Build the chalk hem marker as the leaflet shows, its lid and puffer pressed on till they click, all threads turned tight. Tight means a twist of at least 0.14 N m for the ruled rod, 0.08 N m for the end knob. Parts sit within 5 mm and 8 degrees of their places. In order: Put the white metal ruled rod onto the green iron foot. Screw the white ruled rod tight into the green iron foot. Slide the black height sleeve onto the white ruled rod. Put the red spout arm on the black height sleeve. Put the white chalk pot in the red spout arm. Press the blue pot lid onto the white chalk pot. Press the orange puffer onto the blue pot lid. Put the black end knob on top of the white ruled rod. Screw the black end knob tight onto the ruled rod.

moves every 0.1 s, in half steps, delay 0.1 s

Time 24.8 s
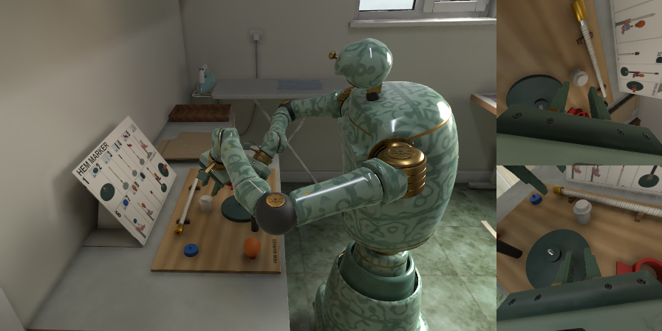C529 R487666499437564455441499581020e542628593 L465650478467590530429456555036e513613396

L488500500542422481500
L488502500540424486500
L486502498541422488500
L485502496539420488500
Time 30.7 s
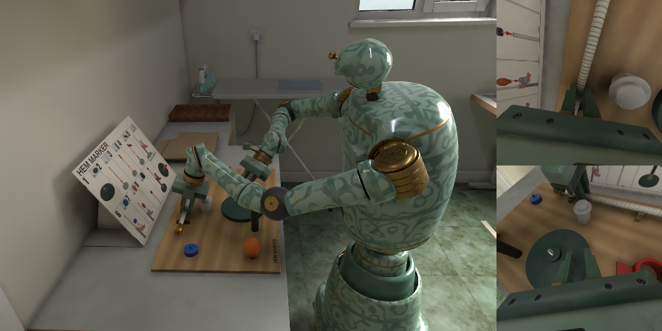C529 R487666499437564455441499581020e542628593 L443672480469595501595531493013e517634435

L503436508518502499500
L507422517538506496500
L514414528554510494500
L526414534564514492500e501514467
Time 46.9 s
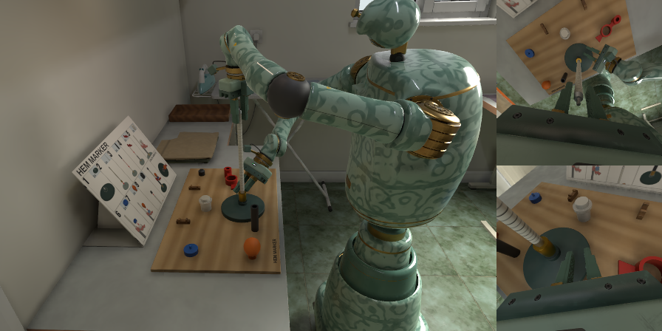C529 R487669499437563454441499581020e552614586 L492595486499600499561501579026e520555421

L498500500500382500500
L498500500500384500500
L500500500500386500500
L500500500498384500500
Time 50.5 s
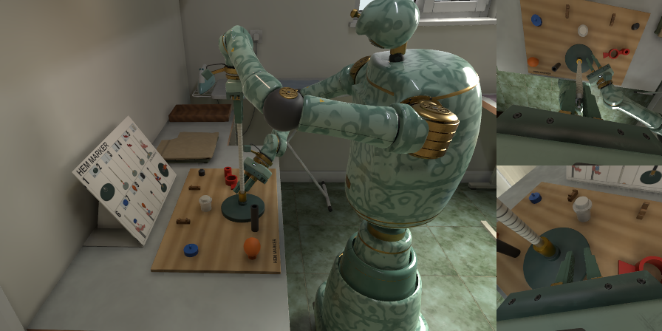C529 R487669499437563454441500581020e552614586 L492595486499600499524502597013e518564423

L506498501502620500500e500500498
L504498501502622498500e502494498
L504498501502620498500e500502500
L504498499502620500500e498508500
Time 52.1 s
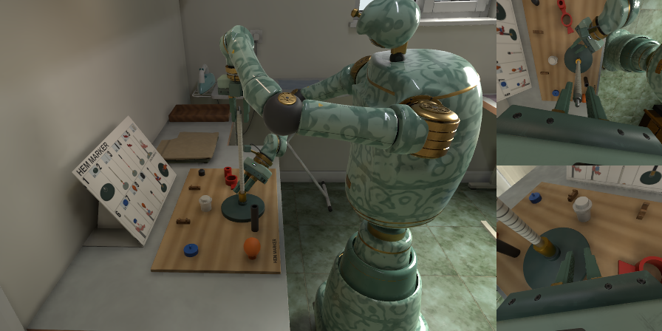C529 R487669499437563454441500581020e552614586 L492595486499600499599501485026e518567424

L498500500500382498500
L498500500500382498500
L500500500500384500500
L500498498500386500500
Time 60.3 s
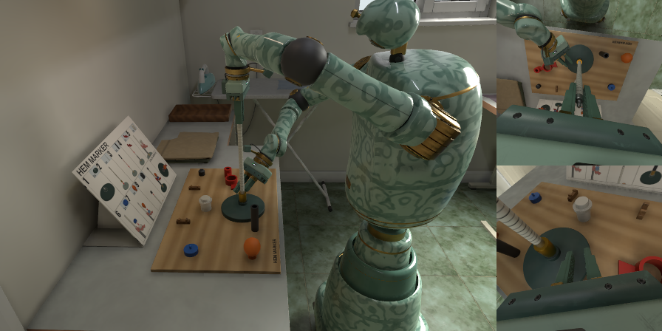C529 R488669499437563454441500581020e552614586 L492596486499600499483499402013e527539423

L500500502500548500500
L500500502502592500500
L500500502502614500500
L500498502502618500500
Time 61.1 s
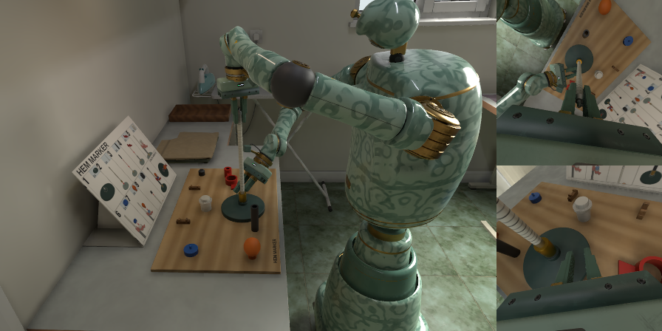C529 R487669499437563454441500581020e552614586 L492596485499600498403498477013e522551421

L503498504504620497500
L503498504502622498500
L505498503502620498500
L505498503502620498500
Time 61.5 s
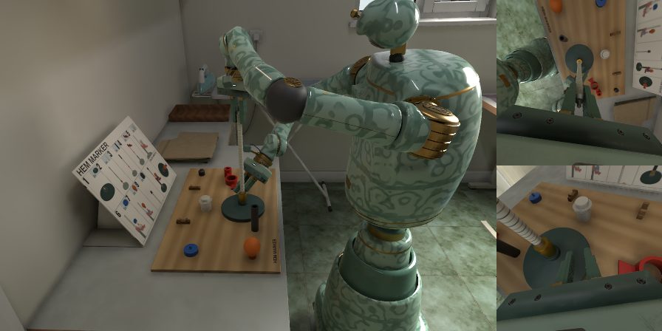C529 R487669499437563454441500581020e552614586 L492596486499600498419500558013e519559422

L505498503502620498500e497520507
R500510502 L505498503502620498500e500502502
L505498503502620498500e502498498
L506498501502620498500e500504498
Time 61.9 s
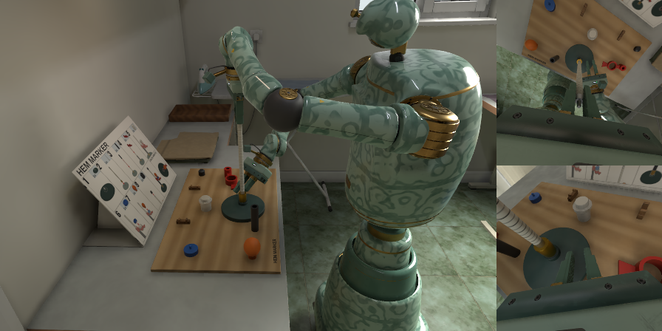C529 R487669499437563454441500581020e552614586 L492596486499600499491501600013e518564423

R500512500 L506498501502620498500e500500498
L506498501502618498500e500498500
L504498501502620500500e500500500
R500510502 L504498501502620500500e500496500
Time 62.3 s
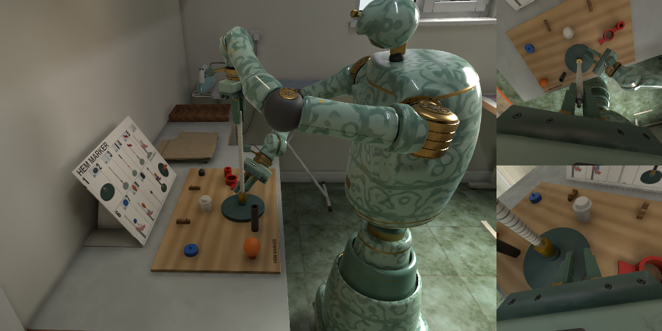C529 R487669499437563454441500581020e552614586 L492596486499600499569502573013e518564423

L504498499502620500500e498504500
L504498499502618498500
L504498499502618500500
R502512500 L504498499502612500500
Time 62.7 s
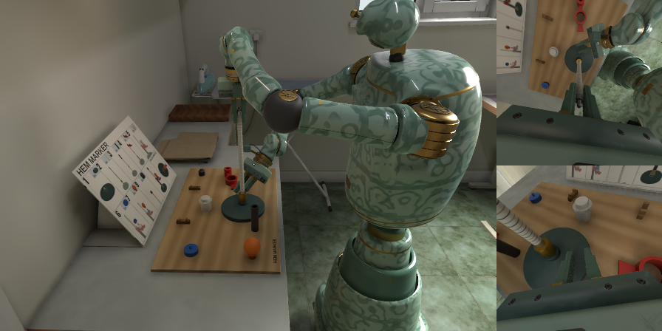C529 R487669499437563454441500581020e552614586 L492596486499600499600501496013e518566423

L502498500502572500500
L502498500502528498500
L502498500502506498500
hold
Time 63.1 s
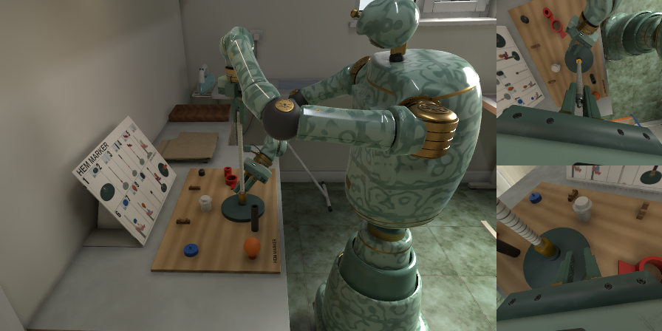C529 R487669499437563454441500581020e552614586 L492596486499600499584500446013e518570425

L502498500502492498513
L502498500500452498500
L500500498500410500500
L500500498500388500500
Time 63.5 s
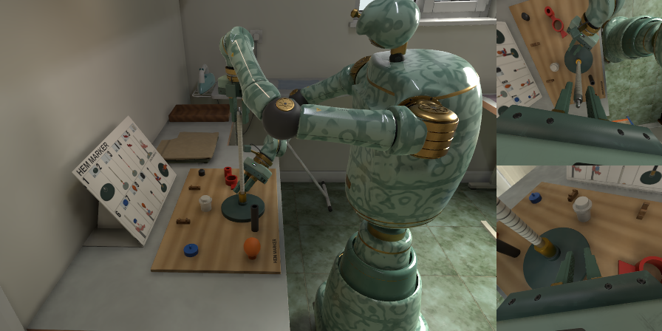C529 R488669499437563454441500581020e552614586 L492596486499600499591500458026e518569425

L500500498500382500500
L498498500500384498500
L498500500500384500500
L498500500500384500500
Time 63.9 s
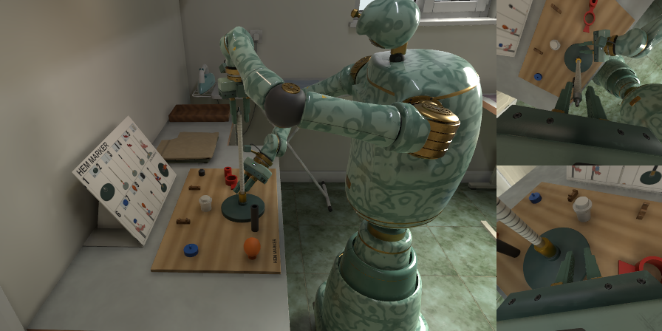C529 R488669499437563454441500581020e552614586 L492596486499600499592501539026e519560422

L500500498500384500500
R500512502 L500498498500384500500
L500500500500386500500
L500500500500384500500
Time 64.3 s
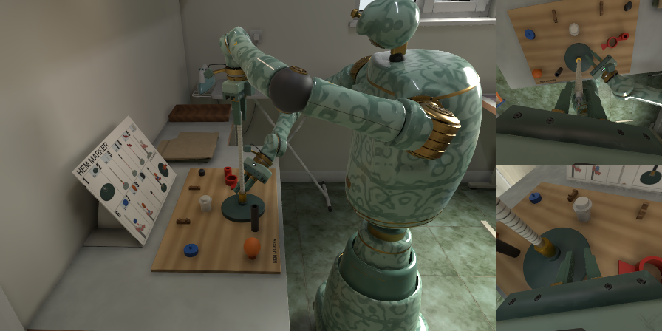C529 R487669499437563454441500581020e552614586 L492596486499600499531501595026e522551421

L500500500500384498500
L498500500500384498500
L498500500500384500500
L498500500498382500500
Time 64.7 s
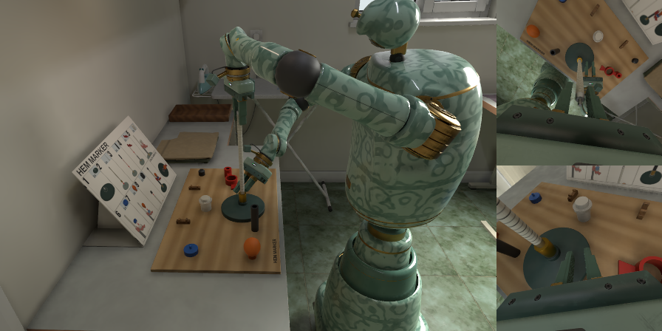C529 R487669499437563454441500581020e552614586 L492596486500600499450500586026e525544421

L500500500500386498500e507484507
L500500500500384498500e501496504
L498500498498384500500e500502498
L498500498498382500500e498502502
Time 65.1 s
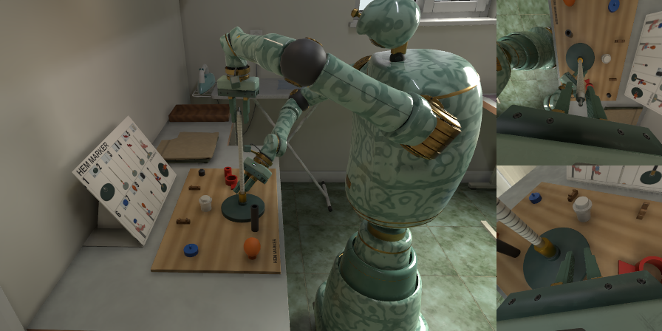C529 R487669499437563454441500581020e552614586 L492596486500600499402500519026e527539422

L500500500500382500500e498500502
L500500500500382500500e502498498
L500500500500384500500e500500500
L498500500500384498500e498504500
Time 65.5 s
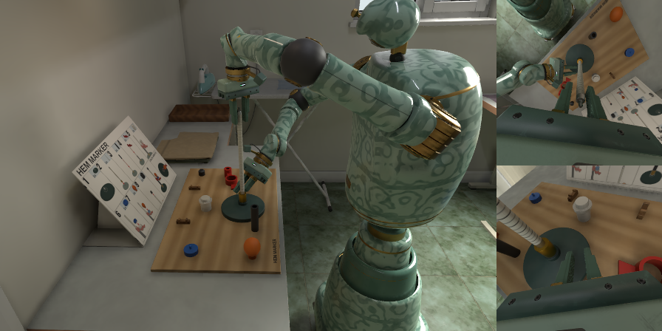C529 R487669499437563454441500581020e552614586 L492596486499600499421498438026e527539422

L498500500500390498474e498502502
L500500500500430500500
L500500500500474500500
hold
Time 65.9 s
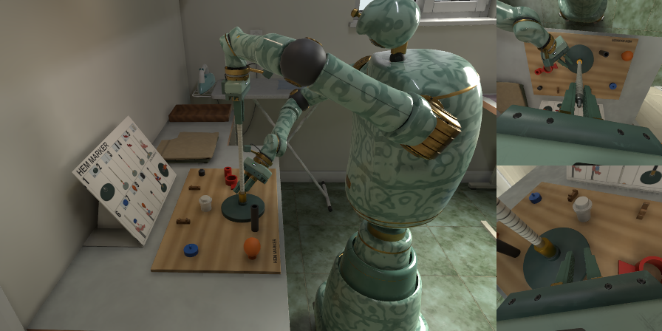C529 R487669499437563454441500581020e552614586 L492596486499600499481499402013e527539422

L500500502500510500500
L500500502500550500500
L500500502502592500500
L500500502502614500500
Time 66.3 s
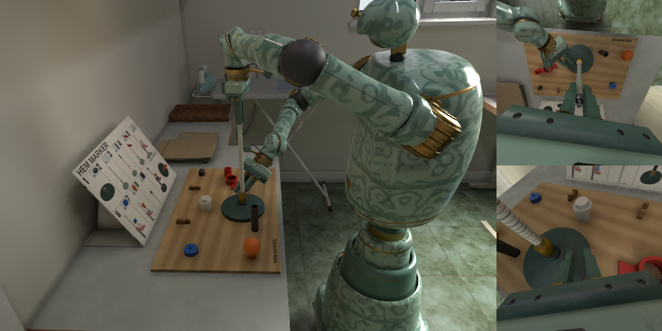C529 R487669499437563454441500581020e552614586 L492596486499600499470498405013e526540422

L500500502502618500500
L500500502502620500500
L502500502502622500500
L502500502502622500500
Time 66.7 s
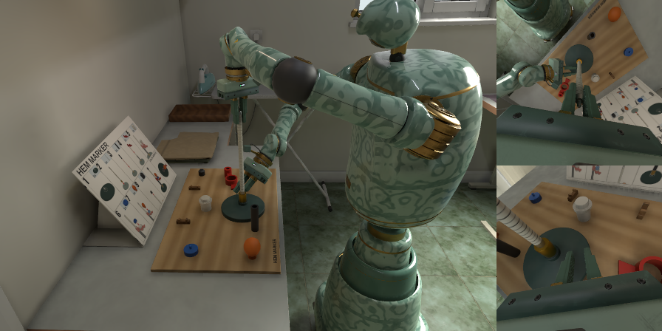C529 R487669499437563454441500581020e552614586 L492596486499600498409498458013e522549421

L503500504502620498500
L503500504502620498500
L503498504504622497500
L502498502504620497500
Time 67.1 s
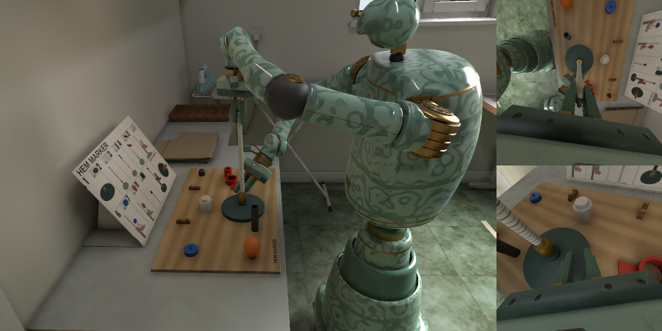C529 R487669499437563454441500581020e552614586 L492596486499600498409500542013e520557421

L504498501502622498500
L504498501502622500500e496520503
L504498501502620500500e500504498
L504498501502622500500e500500498
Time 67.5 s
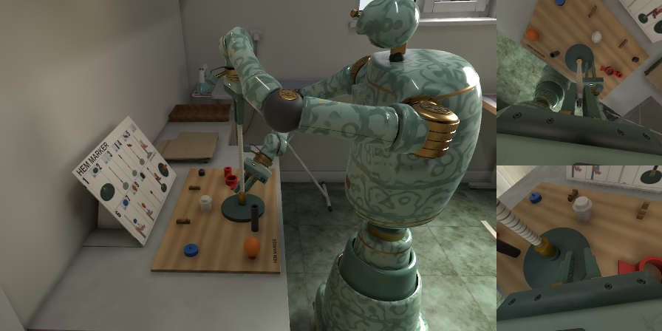C529 R487669499437563454441500581020e552614586 L492596486499600499473501596013e518564423

L504498501502622500500e498504502
L504498501502622500500e498504502
L504498501502614500500e500500498
L504498501502574500500
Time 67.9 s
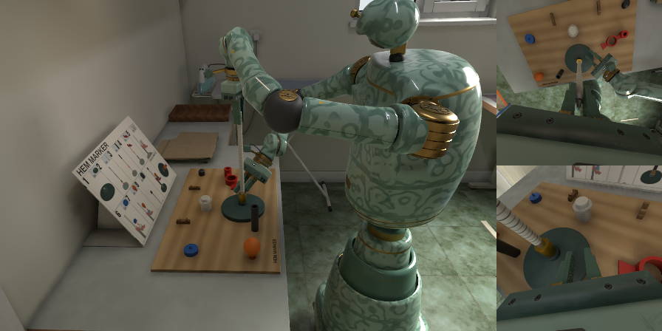C529 R487669499437563454441500581020e552614586 L492596486499600499556502583013e518565423

R500510502
hold
hold
L504498501502520498500e501496496
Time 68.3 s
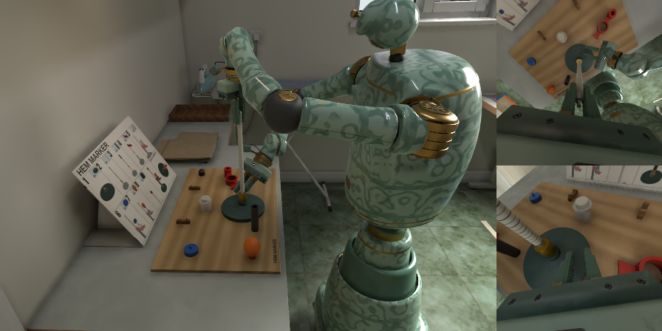C529 R487669499437563454441500581020e552614586 L492596486499600499579502562013e518565423

L504498499502538498500
L504498499502548498500e500498500
L504498499500550500500
L504498499502550500500e500496498
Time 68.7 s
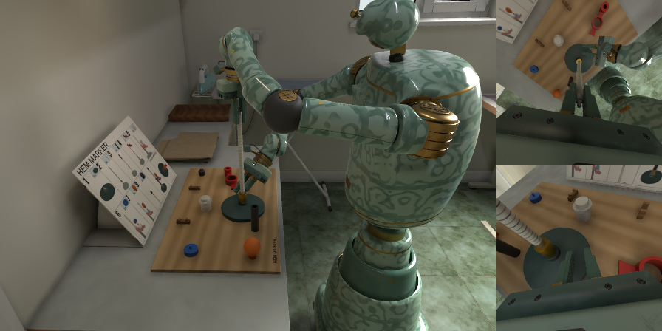C529 R487669499437563454441500581020e552614586 L492596486499600499590501543013e518565423

L504498501502546498500
R500512502 L504498501500530498500e502496498
hold
hold
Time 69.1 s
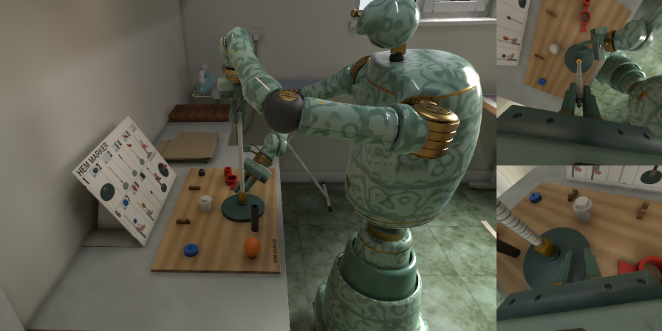C529 R487669499437563454441500581020e552614586 L492596486499600499599501516013e518565423

hold
R500510500 L502498500502520500500
L502498500502532500500
L502498500500524498500
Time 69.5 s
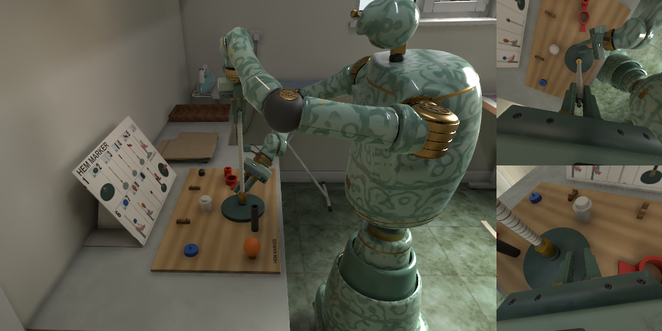C529 R487669499437563454441500581020e552614586 L492596486499600499599501511013e518565423

L502498502500512498500
hold
hold
R500512502 L502498502500502500523
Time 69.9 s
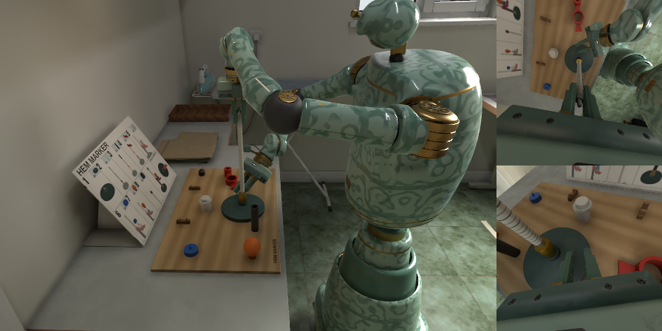C529 R487669499437563454441500581020e552614586 L492596486499600499600501501013e518566423

hold
L502498500
hold
hold
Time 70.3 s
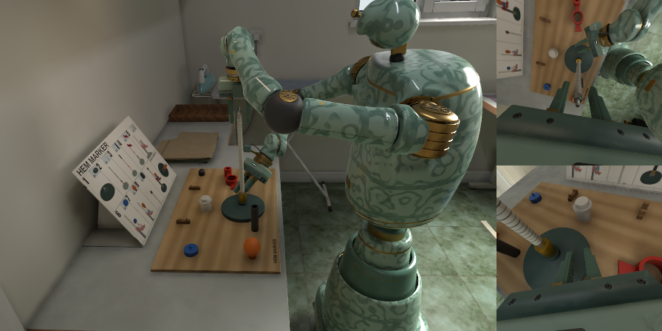C529 R487669499437563454441500581020e552614586 L492596486499600499600501500036e518565423

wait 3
L498502500
hold
L498502500
hold
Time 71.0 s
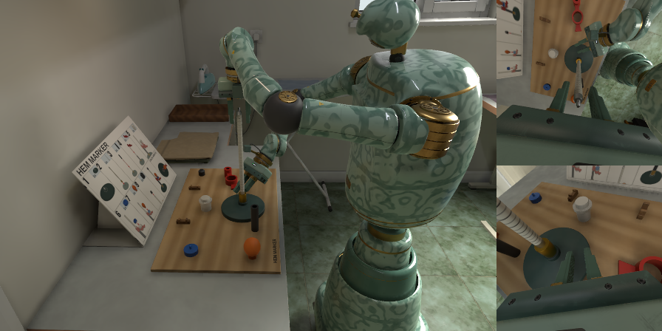C529 R487669499437563454441500581020e552614586 L492596486499600499600501500036e518566423

hold
R500498502 L498486500
R501482504504506497505 L498470498
R504460524504524497500 L501446496500498502500
R510446549504544497516 L502428490501494506500
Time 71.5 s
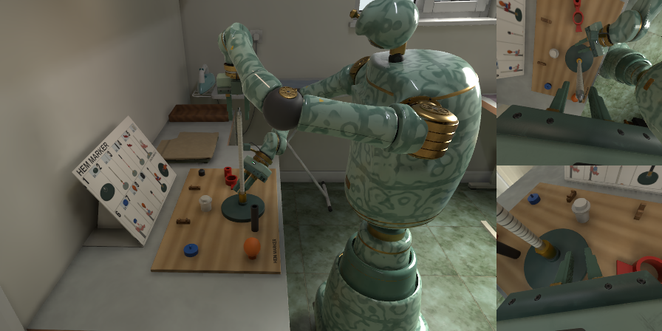C529 R487666500436564457444500583025e552613586 L491592486499600499600501500036e519563423

R512452575504566499500 L500430472501492508500
R510466594504580501514 L495450452502492510500e515452451
R508480602503586506500 L491490441502490512500
R508488606501586508500 L492528438502490514503
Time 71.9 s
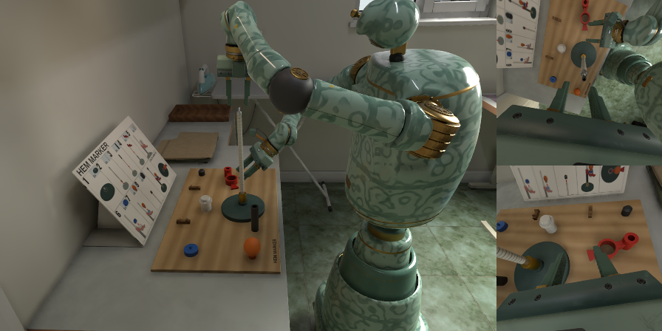C529 R489658516424565493489498599052e556616588 L491580479492600500600508506036e521553418

R501498599502574510500 L498572450505486517500
R491508584502556512500 L504600463509480521500
R484512555501534508500 L512616474516472524500
R484512527503516504500 L520618483522466525504
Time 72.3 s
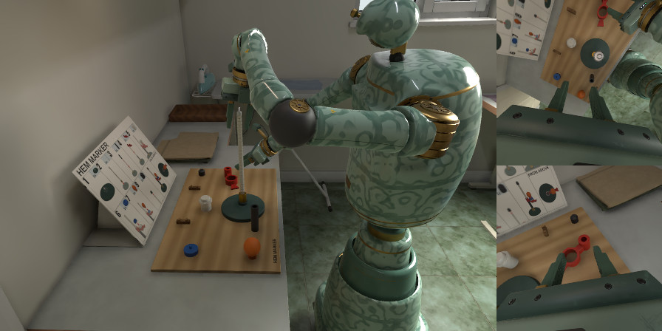C529 R489658535425560529535498594052e560624585 L491596469478598503596521519039e520563402

R489508510502506502500 L526616486530458526500
L530614485536450525500
L534610485540444526500e540610445
L536608482545440527503e553620451
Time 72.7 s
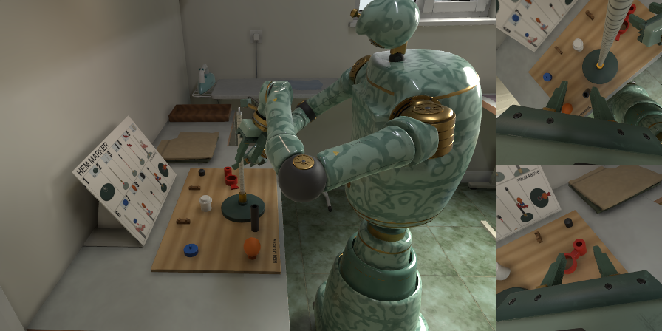C529 R487659537426559533539498592052e560625583 L496621466457589515579529554043e524586389

L535600480549440527500
L535594476547444527500
L536590474542450526500
L538586474538458524500
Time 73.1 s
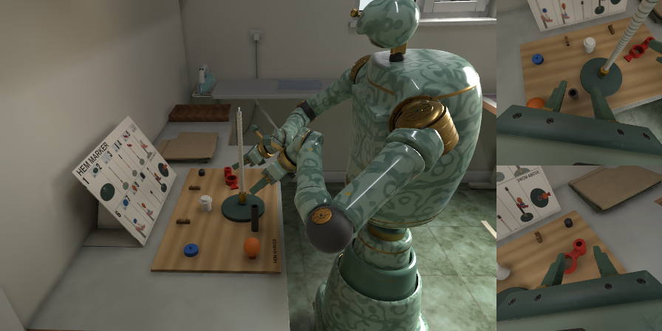C529 R487659537426559533539498592052e560625583 L504642462434572520544516588046e537610379

L534574474529470520500
L527562478521480515500
L514544486511488508500
L501524492505494503500
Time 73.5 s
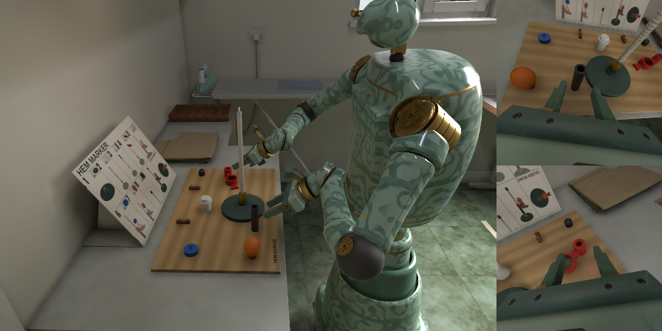C529 R487659537426559533539498592052e560625583 L511657457422560519525501597046e552624374

L495510497502498502500
hold
hold
hold
hold
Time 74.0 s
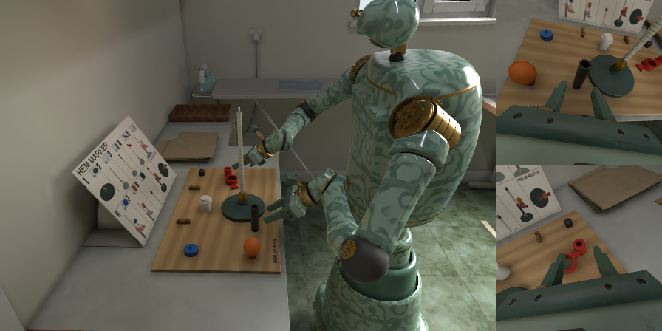C529 R487659537426559533539498592052e560625583 L510659456421559519523500597046e554625373

hold
L500498502
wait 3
L494504501
L484510504
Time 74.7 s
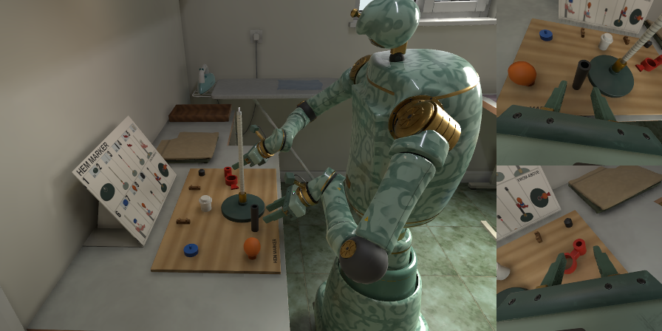C529 R487659537426559533539498592052e560625583 L510659456421559519523500597046e554625373

L471518509498500502500
L461524512
L461526510
L467524507e481492511
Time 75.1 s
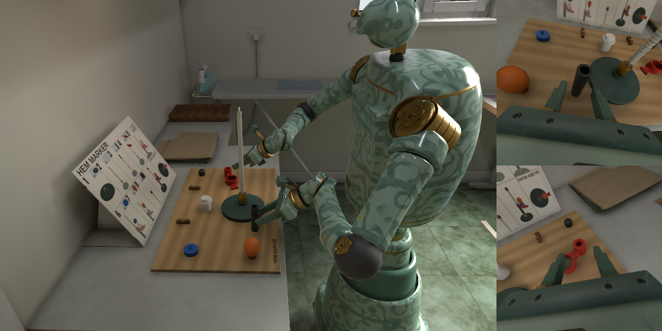C529 R487659537426559533539498592052e560625583 L503664458421558518523501597046e552625376

L476518504
L484512504
L492504503
hold
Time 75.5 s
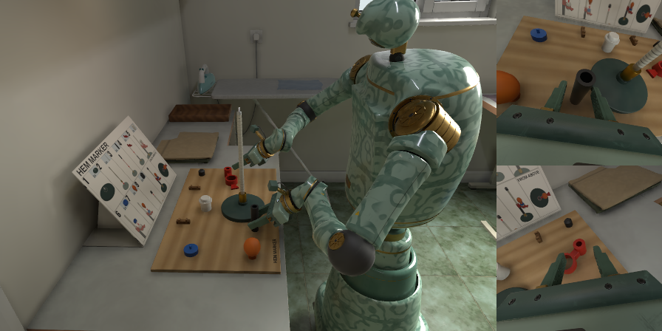C529 R487659537426559533539498592052e560625583 L499667460421558518523501597046e549624378

hold
L500500500500500500460
L500500500500500500460
L502500500500500500471
